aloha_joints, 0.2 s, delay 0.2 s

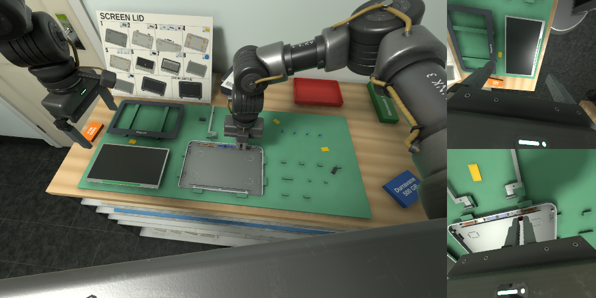R joints 90 14 -112 99 -68 -3 7, 489 -114 52, -1 0 -100, -23 -97 0, 9. L joints 123 33 -123 117 -65 18 -120, 477 250 234, 0 0 -100, -94 34 0, 110. Torso joints 809. Base. Head -7 58. Camera 119 -8 631, 53 -7 -85, -13 -99 0
[2.143, 0.571, -2.155, 2.041, -1.133, 0.315, -2.093, 1.00, 1.576, 0.251, -1.953, 1.721, -1.195, -0.044, 0.121, 0.08, 0.809, 0.000, 0.000, 0.000, -0.126, 1.007]

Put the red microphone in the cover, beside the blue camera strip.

[2.143, 0.572, -2.155, 2.041, -1.132, 0.315, -2.093, 1.00, 1.554, 0.215, -1.959, 1.658, -1.181, -0.048, 0.096, 0.06, 0.809, 0.000, 0.000, 0.000, -0.123, 1.007]
